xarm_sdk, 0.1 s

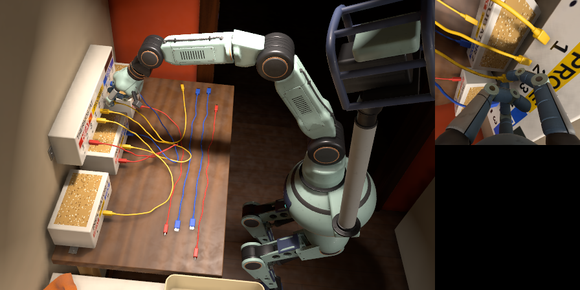R 664 -46 198, 55 -1 -83, 83 -3 55, 17, tips 0 28 101, 11 0 142, -11 0 142. Base. Camera 346 938 1129, -2 -67 -74, -100 -5 7
arm.set_servo_cartesian([664.4, -45.5, 198.5, 146.4, -0.5, 88.3])
arm.set_gripper_position(103)
arm.move_thumb(0.0, 28.1, 101.5)
arm.move_index(10.7, -0.4, 141.6)
arm.move_middle(-11.1, -0.1, 141.6)
base.move(0.0, 0.0, 0.0)

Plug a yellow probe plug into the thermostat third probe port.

arm.set_servo_cartesian([667.9, -46.5, 197.6, 145.6, -0.6, 89.1])
arm.set_gripper_position(112)
arm.move_thumb(0.0, 28.4, 101.8)
arm.move_index(-12.2, -0.8, 128.1)
arm.move_middle(11.8, -1.9, 128.4)
base.move(0.2, 0.0, 0.0)
